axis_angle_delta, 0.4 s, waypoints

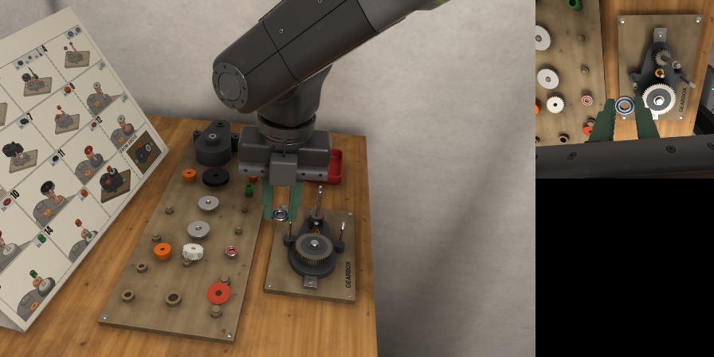R 501 76 81, 1 1 -100, -61 -79 -1, 22. Camera 128 360 498, 65 -45 -61, -56 -83 2

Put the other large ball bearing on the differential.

position: -4.3 -3.0 -1.9; rotation: -0.06 0.04 -1.00 4.0; gripper: 1.4
